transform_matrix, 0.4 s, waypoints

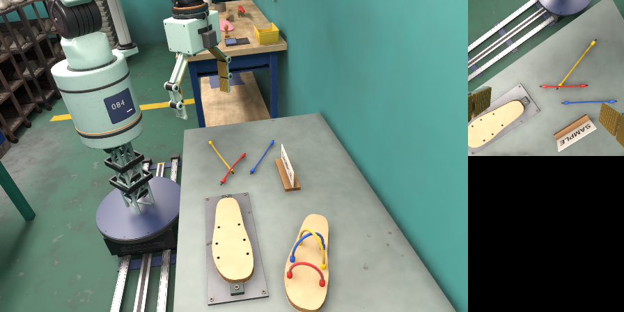R 683 -53 1065, 0 0 -100, 0 100 0, 176. Base. Camera 1266 -638 1465, -52 62 -59, 80 59 -9
matrix: -1.000 0.000 0.002 0.683 0.000 1.000 0.001 -0.053 -0.002 0.001 -1.000 1.065; gripper: 0.176
base: 0.000 0.000 0.000

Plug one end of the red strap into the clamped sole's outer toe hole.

matrix: -1.000 -0.001 0.000 0.683 -0.001 1.000 0.000 -0.053 0.000 0.000 -1.000 1.065
base: -0.015 0.018 -0.020
